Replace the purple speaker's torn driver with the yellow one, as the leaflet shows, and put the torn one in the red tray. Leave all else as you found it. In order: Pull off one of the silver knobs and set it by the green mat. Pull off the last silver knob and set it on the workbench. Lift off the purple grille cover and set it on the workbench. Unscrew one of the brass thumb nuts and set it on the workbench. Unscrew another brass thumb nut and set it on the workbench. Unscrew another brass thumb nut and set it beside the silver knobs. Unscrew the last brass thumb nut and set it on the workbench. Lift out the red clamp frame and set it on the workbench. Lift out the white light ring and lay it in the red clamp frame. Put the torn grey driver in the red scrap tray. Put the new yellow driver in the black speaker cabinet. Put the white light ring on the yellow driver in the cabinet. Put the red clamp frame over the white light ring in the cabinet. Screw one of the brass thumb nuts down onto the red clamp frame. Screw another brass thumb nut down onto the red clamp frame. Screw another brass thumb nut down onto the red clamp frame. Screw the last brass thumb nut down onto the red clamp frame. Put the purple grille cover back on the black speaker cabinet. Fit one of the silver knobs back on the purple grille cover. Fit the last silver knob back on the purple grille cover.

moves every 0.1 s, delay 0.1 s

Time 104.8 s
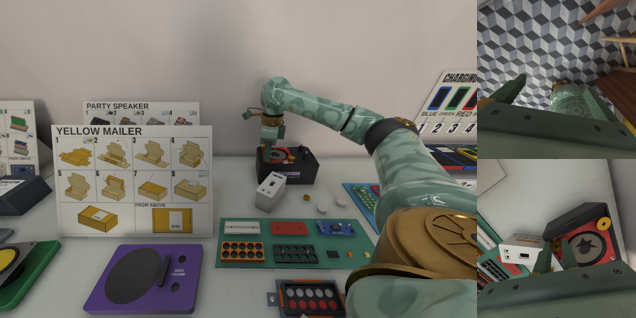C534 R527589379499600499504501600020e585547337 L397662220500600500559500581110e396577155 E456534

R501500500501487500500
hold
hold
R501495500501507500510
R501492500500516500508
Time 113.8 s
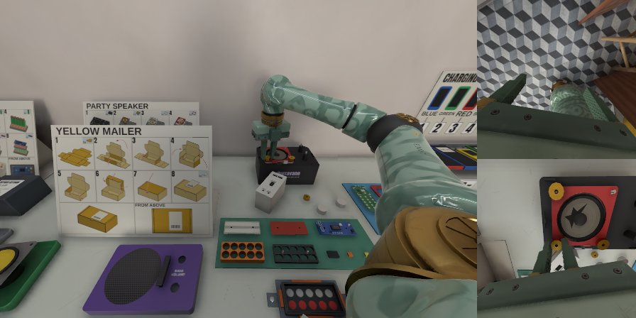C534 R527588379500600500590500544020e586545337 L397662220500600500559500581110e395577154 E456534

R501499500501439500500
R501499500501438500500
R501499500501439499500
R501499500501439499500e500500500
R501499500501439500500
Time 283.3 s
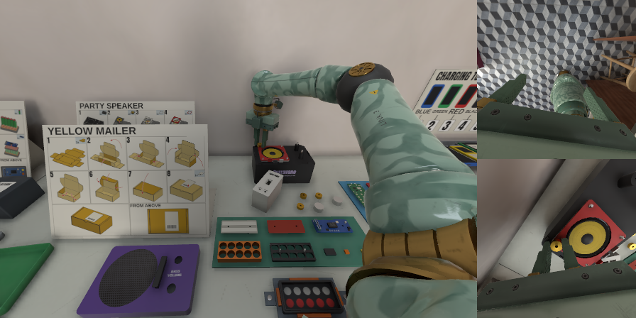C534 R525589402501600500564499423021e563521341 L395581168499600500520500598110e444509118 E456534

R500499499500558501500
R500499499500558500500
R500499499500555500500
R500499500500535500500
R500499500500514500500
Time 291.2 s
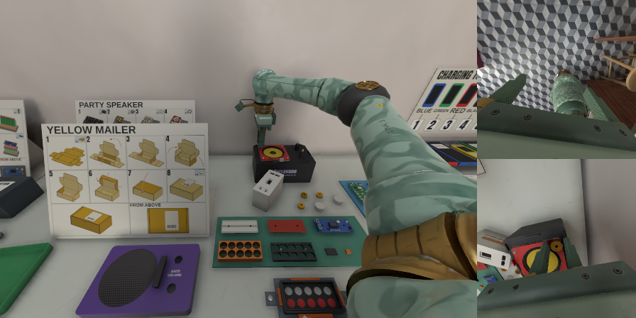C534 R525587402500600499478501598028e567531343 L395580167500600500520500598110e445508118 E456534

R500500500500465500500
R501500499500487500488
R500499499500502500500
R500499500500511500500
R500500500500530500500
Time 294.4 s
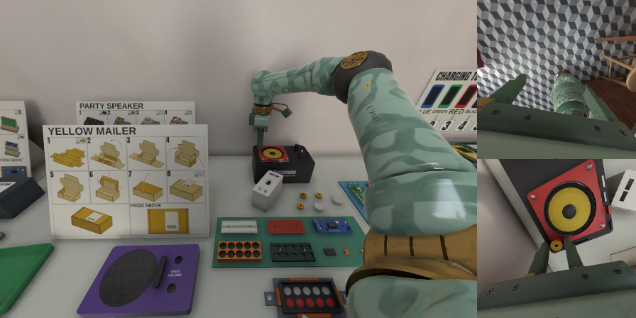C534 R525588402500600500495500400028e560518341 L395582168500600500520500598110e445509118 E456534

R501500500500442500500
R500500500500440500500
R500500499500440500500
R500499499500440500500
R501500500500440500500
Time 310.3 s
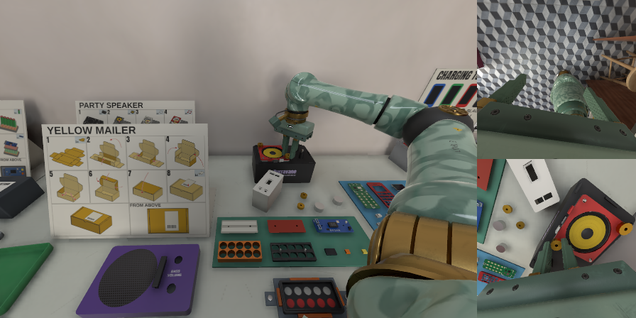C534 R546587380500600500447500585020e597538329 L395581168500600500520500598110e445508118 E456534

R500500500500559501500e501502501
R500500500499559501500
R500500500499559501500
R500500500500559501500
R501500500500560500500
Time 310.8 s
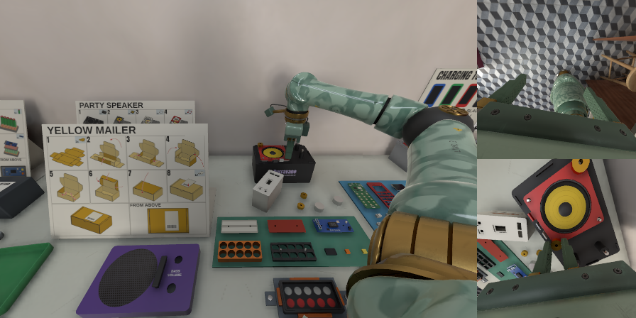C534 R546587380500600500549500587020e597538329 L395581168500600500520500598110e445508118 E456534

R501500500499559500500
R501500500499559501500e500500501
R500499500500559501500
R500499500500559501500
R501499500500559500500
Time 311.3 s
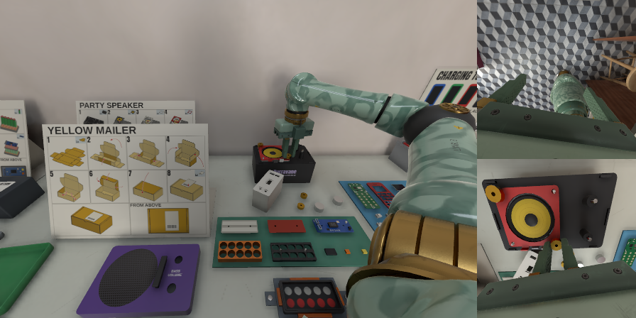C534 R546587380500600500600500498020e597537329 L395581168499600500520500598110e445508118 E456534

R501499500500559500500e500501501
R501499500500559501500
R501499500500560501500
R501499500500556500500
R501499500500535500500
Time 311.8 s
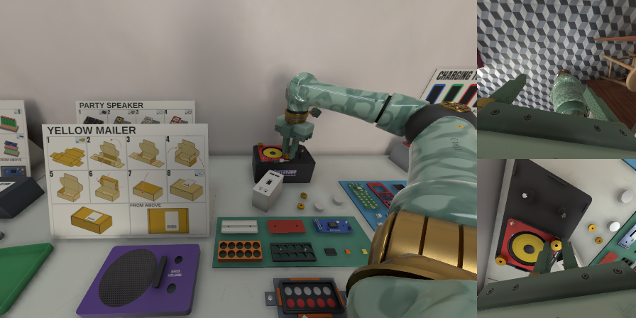C534 R546587380500600499546500411020e597536329 L395581168500600500520500598110e445508118 E456534

R501499500500513500500
hold
hold
R501498499500492500510
R501497499500482500509
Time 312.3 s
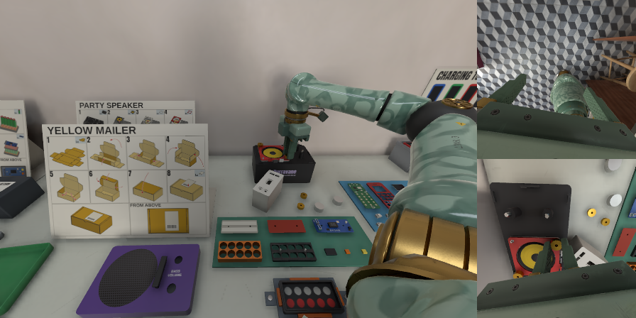C534 R546587380500600499527499404019e597535329 L395581168500600500520500598110e445508118 E456534

R501498499500464500500
R500500500500448500500
R500500500501440500500
R500500500501438500500
R500499499500439499500
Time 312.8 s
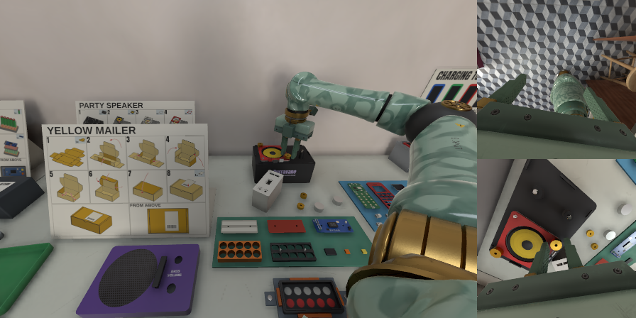C534 R546587380499600500588500453028e597537329 L395581168500600500520500598110e445508118 E456534

R500499500500439499500
R500499500500438500500
R500500500500439500500
R500500499500439500500
R500500499501438499500
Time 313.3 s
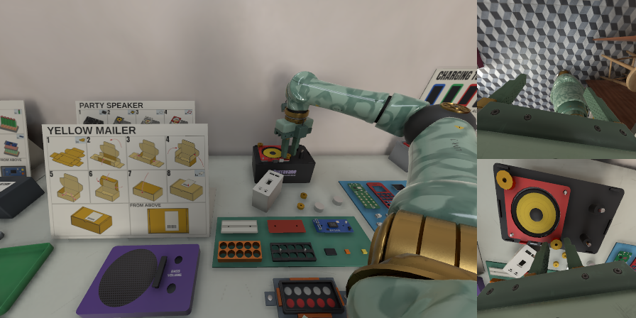C534 R546587380500600499581501559028e597537329 L395581168500600500520500598110e445508118 E456534

R500499500501439500500
R500500500500439500500
R500500500500439500500
R500499500501438500500
R501499500501439499500e501504501
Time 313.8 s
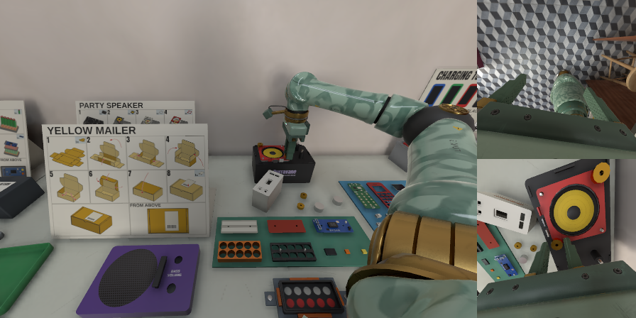C534 R546587380499600499482500598028e597538329 L395581168500600500520500598110e445508118 E456534

R500500499500439499500
R500500500500439500500
R500499500500439500500
R501500499501439500500
R500500499501439500500
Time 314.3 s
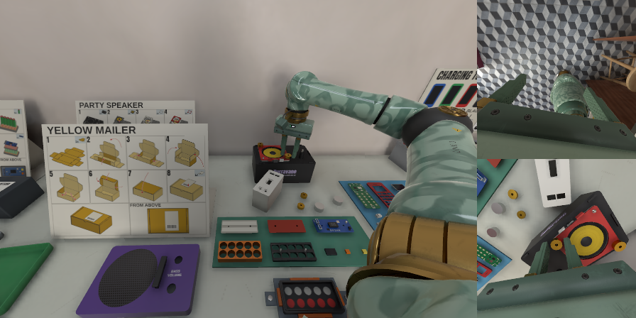C534 R546586380500600499404500528028e597539329 L395581168500600500520500598110e445508118 E456534

R500500500500439500500
R500499500500438500500
R500499500500438500500
R500500500501443500500
R500502500501464500500
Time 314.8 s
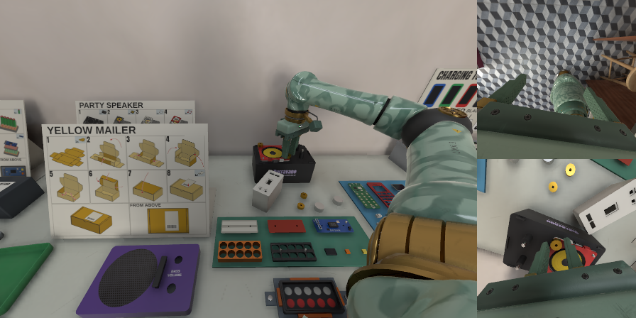C534 R546586380500600499433499426028e597539329 L395581168500600500520500598110e445508118 E456534

R500504500500486500500
hold
hold
R500500499500500500500
hold
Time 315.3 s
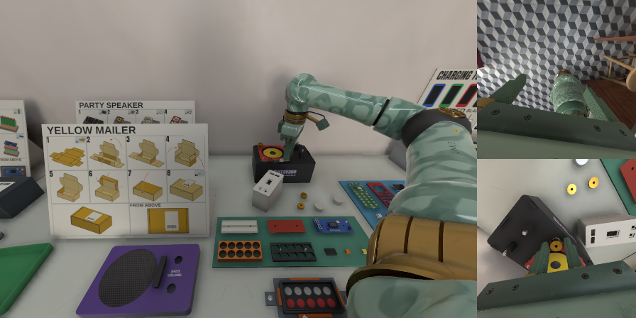C534 R546587380500600500450500413028e597539329 L395581168500600500520500598110e445508118 E456534

R501500500500502500488
R501499500500512500500
R500499499500524500500
R500499499500540500495
R500499500500553500494e501501500
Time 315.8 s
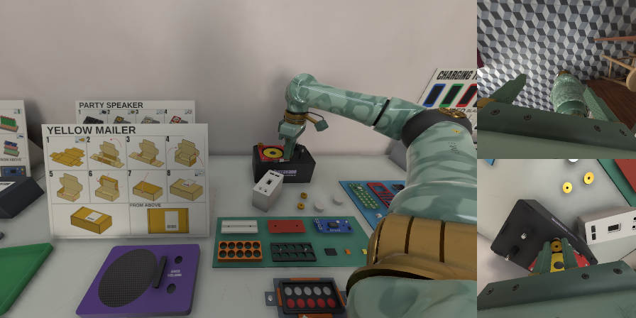C534 R546588380500600500431500428020e597539329 L395581168500600500520500598110e445508118 E456534

R500499500500560500500
R500499500500561501500
R500499500500562501500
R500499500500561500500
R500499499500561500500e500500501
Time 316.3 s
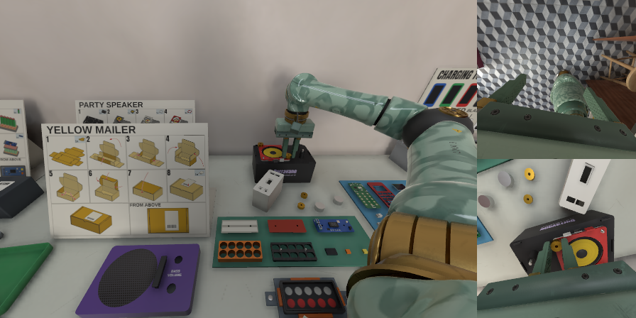C534 R546587380500600500404500527020e597538329 L395580167499600500520500598110e446508118 E456534

R500499499500561501500
R500499499500562501500
R500499500500561501500
R500499500499561500500e500499501
R500499500499562500500
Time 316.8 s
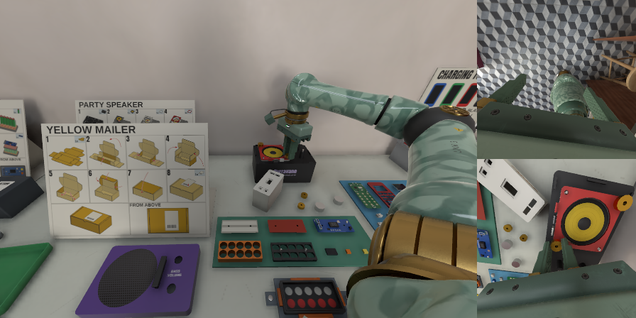C534 R546587380500600500482500598020e597538329 L395580167500600500520500598110e446508118 E456534

R500499499500561501500
R501499499500561501500
R501499499500561501500
R500499499499561500500e500498501
R500499500499562500500
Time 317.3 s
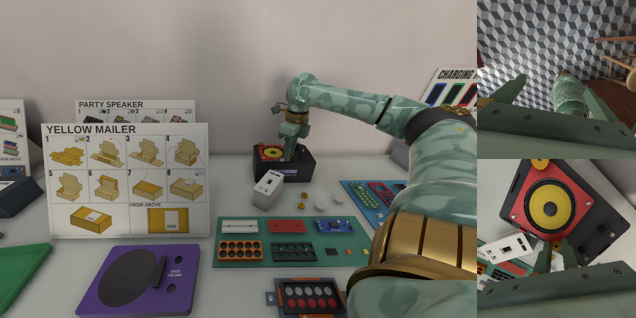C534 R547587380500600500580500559020e598538329 L395580167500600500520500598110e446508118 E456534

R500499499500562501500
R501499499500561501500
R501499499500561501500e500499501
R501499499500561500500
R501498500500561500500
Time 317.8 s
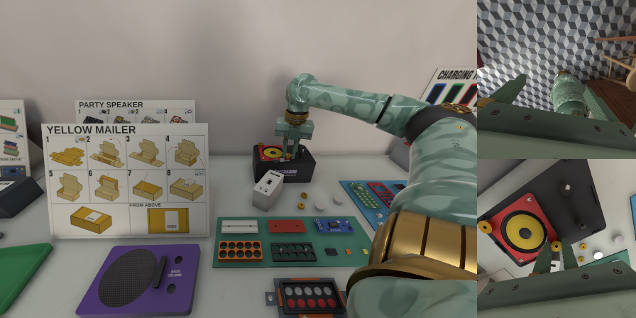C534 R546588380500600500588500453020e597537329 L395581168499600500520500598110e445508118 E456534

R501498500500561501500e500499500
R501498500500558501500
R501498499500536500500
R501498500500514500500
hold
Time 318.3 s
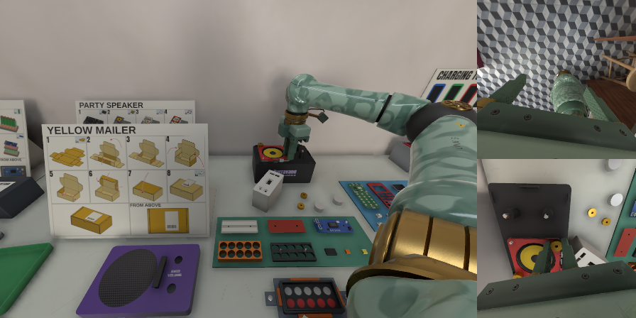C534 R546588380500600500521500402020e597536329 L395581168500600500520500598110e445508118 E456534

hold
R501496499500492500510
R501494499500482500508
R500495499500464500500
R500499500500448499500
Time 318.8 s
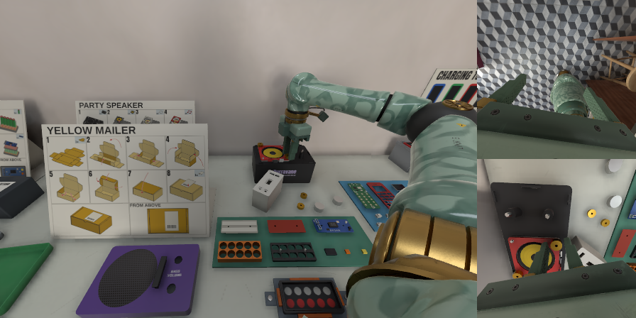C534 R546586380500600500537500407028e597536329 L395581168499600500520500598110e445508118 E456534

R500500500500440499500
R500500500500439500500
R500500499500438500500
R500500500500439500500
R500499500500439500500
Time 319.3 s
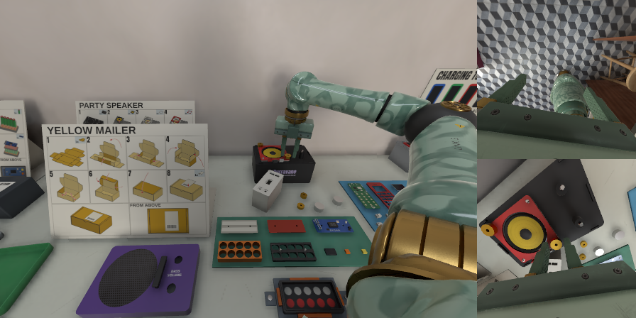C534 R546587380500600500599500490028e597537329 L395581168500600500520500598110e445508118 E456534

R500499500500439500500
R500500499500439500500
R500500499501439500500
R500499500501439500500e501506502
R501499500500439499500
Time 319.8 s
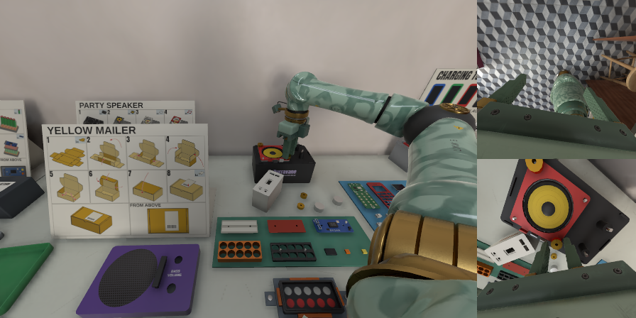C534 R546586380499600500553501585028e597538329 L395581168500600500520500598110e445508118 E456534

R501500500500439499500
R500500500501439500500
R500500499500438500500
R500500500500438500500
R500499500500439500500
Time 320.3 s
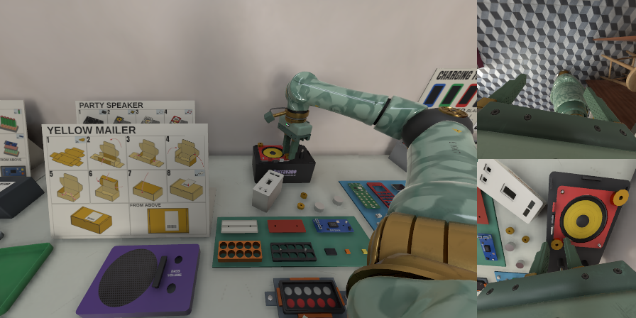C534 R546586380500600499447501585028e597539329 L395581168500600500520500598110e445508118 E456534

R500500500501440500500
R500500500501439500500
R500500500500438500500
R500499500500438500500
R500499499501439500500
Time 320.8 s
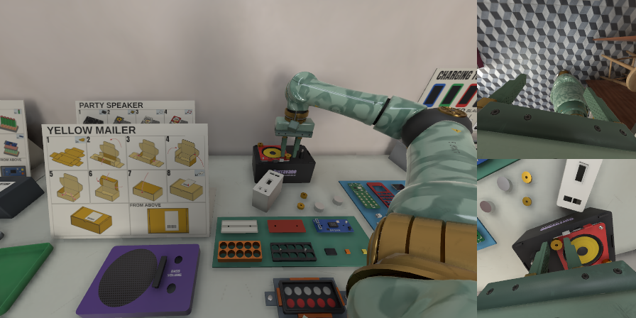C534 R546586380500600499401500490028e597539329 L395581168500600500520500598110e445508118 E456534

R500499499501439500500
R500500500500443500500
R500502500500464500500
R500504500500486500500
hold
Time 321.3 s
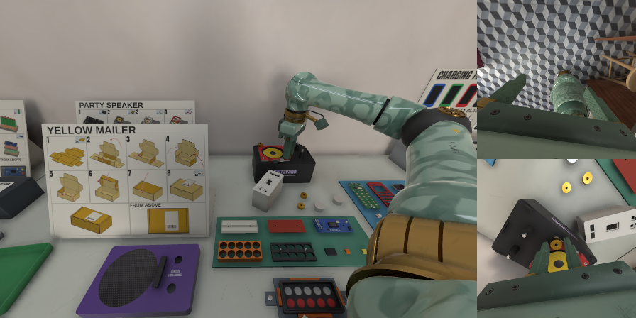C534 R546587380500600499444499417028e597539329 L395581168500600500520500598110e445508118 E456534

R501500500500500500500
hold
hold
R500500500500508500488
R500500500500518500500
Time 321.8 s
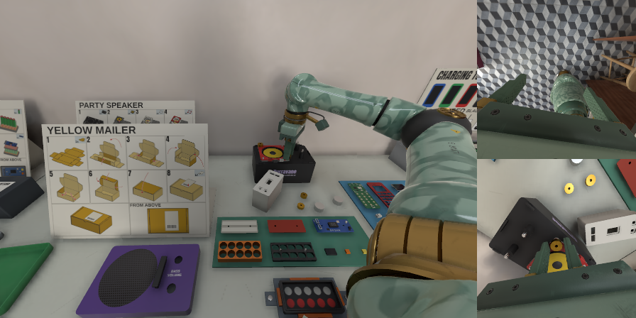C534 R546588380500600499442499419026e597539329 L395581168500600500520500598110e445508118 E456534

R500499500500536500500
R500499499500551500500
R500499499500559500500e501502500
R500499499500561500494
R500499499500562500500
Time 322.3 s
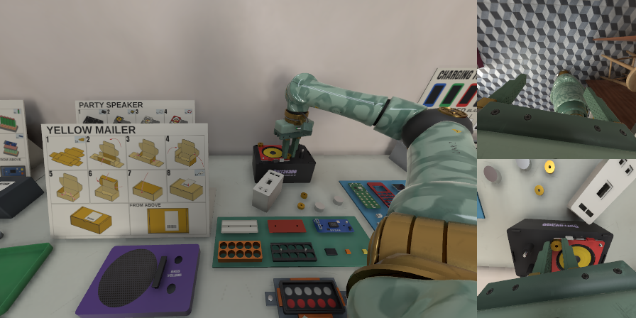C534 R547587380500600500400500494020e597539329 L395580167500600500520500598110e446508118 E456534

R500499499500562500500
R500499499500561500500
R500499500500561501500e501501501
R500499499500561501500
R500499499500562501500
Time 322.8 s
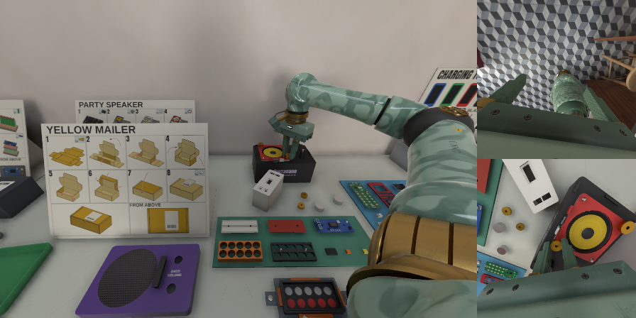C534 R547587380500600500450500587020e597539329 L395580167500600500520500598110e446508118 E456534

R500499499500562500500
R500499500500562500500e500499501
R500499500499561500500
R500499499500561501500
R500499499500561501500
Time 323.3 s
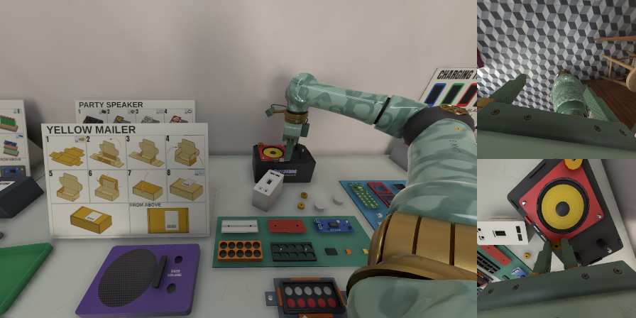C534 R547587380500600500556500583020e597538329 L395580167500600500520500598110e446508118 E456534

R500499499500562501500e501501501
R500499500499562501500
R500499500499561501500
R501499500500561501500
R501499500500562500500e502501500
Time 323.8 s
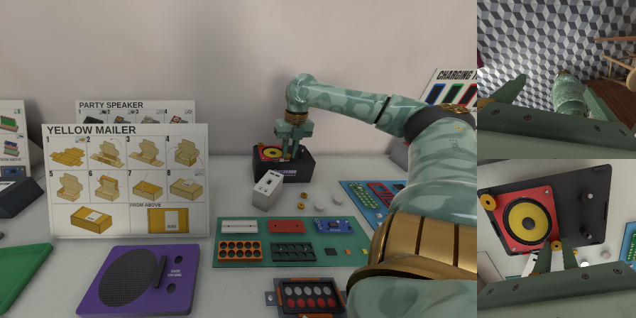C534 R546588380500600499599500485020e597537329 L395581167500600500520500598110e445508118 E456534

R501499500500561500500
R500499500500561500500
R500499500500561500500
R501499500500558500500
R501499500500537500500
